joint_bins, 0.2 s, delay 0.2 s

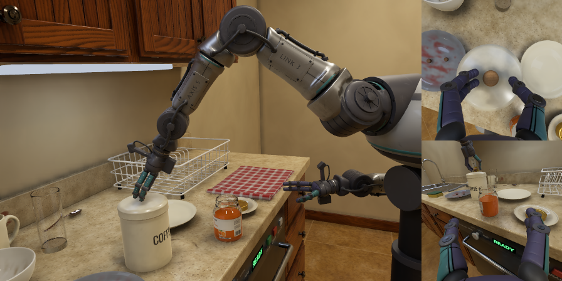R joints 24 10 104 99 27 8 -92, 219 182 95, 21 97 -6, 98 -22 0, 83, tips 0 -50 96, 8 49 97, -8 49 97. L joints 153 38 -53 99 10 -7 81, 219 555 163, 22 42 -88, 88 -47 0, 38, tips 0 28 96, 8 -22 97, -8 -21 96. Torso joints 457. Camera -458 602 408, 94 -29 -21, -30 -95 -6

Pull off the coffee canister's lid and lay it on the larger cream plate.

128 128 128 128 128 128 128 255 128 128 128 128 128 128 128 128 128 128 128 128 128 128 128 128 93 128 127 128 128 129 128 128 129 128 128
